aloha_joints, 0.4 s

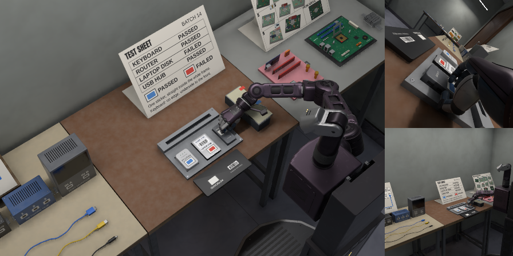R joints 62 40 -74 92 120 -46 -63, 474 -1 821, 0 41 -91, 1 91 41, 11, tips 15 22 91, 14 55 92, 6 36 63, -8 34 55, -18 33 49. Torso joints 568. Base. Camera -319 766 2430, 46 -35 -82, -63 -78 -2
[1.077, 0.700, -1.299, 1.610, 2.092, -0.811, -1.093, 0.13, 0.015, 0.022, 0.091, 0.014, 0.055, 0.092, 0.006, 0.036, 0.063, -0.008, 0.034, 0.055, -0.018, 0.033, 0.049, 0.568, 0.000, 0.000, 0.000]

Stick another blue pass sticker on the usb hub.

[1.214, 0.754, -1.348, 1.652, 2.129, -0.854, -0.861, 0.10, 0.015, 0.025, 0.090, 0.014, 0.055, 0.092, 0.005, 0.036, 0.062, -0.008, 0.034, 0.055, -0.018, 0.033, 0.049, 0.568, 0.000, 0.000, 0.001]
